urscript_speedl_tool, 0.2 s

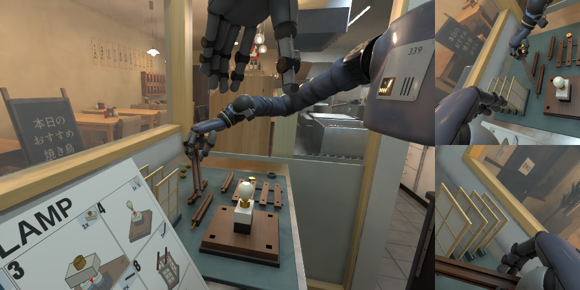R -60 208 676, -28 95 -11, -91 -30 -28, 15, tips 15 33 124, 24 62 126, 7 63 125, -10 42 56, -22 42 51. L 46 -7 288, 0 100 0, 45 0 -89, 96, tips 15 12 123, 21 -106 124, 4 -106 125, -13 -107 122, -28 -104 102. Base. Camera 380, 1 24 97, 100 -2 0

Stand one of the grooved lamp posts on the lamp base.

speedl(in_tool([0.125, 0.027, -0.070, -0.12, -0.37, -0.61]), a=5) # right
rq_move(254) # right
set_thumb([0.000, 0.000, 0.000]) # right
set_index([0.000, 0.000, 0.000]) # right
set_middle([0.000, 0.000, 0.000]) # right
set_ring([0.000, 0.000, 0.000]) # right
set_little([0.000, 0.000, 0.000]) # right
speedl(in_tool([0.000, 0.000, 0.000, 0.00, 0.00, 0.00]), a=5) # left
rq_move(0) # left
set_thumb([0.000, 0.000, 0.000]) # left
set_index([0.000, 0.000, 0.000]) # left
set_middle([0.000, 0.000, 0.000]) # left
set_ring([0.000, 0.000, 0.000]) # left
set_little([0.000, 0.000, 0.000]) # left
set_base([0.000, 0.000, 0.00])
